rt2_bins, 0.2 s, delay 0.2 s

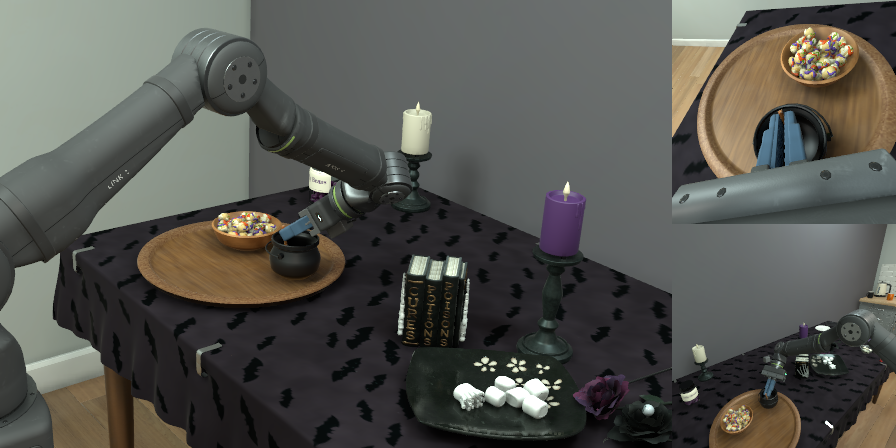R 660 221 850, -34 72 -60, 90 43 0, 5. Camera -260 -1036 1486, 59 72 -37, 79 -62 4

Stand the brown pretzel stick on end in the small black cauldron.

0 128 128 127 128 128 128 242
